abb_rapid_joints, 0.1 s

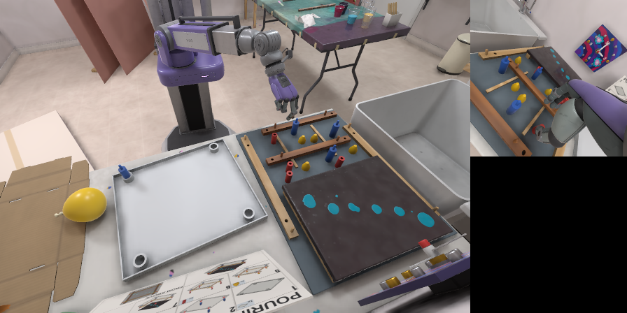R joints -32 102 108 -8 -66 13, 636 359 137, 0 0 -100, 94 35 0, 46, tips 15 17 122, 24 78 123, 6 78 123, -8 31 79, -18 32 70. Torso joints 513. Base. Camera 1220 81 639, -64 10 -76, 19 98 -3
MoveAbsJ [-32.1,102.4,107.5,-7.8,-66.1,12.7], vmax, fine, tool0;
g_MoveTo 45.7;
Set_thumb [14.7,17.1,122.2];
Set_index [24.1,77.6,123.4];
Set_middle [6.1,78.1,122.8];
Set_ring [-8.5,31.3,78.5];
Set_little [-18.0,32.1,70.4];
Set_torso [512.8];
Set_base [0.0,0.0,0.0];

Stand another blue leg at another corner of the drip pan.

MoveAbsJ [-35.5,100.9,125.1,-8.5,-64.8,14.5], vmax, fine, tool0;
Set_thumb [14.8,17.2,122.2];
Set_index [24.2,77.0,123.3];
Set_middle [6.0,77.3,123.1];
Set_ring [-8.5,30.7,76.9];
Set_little [-17.5,32.1,70.5];
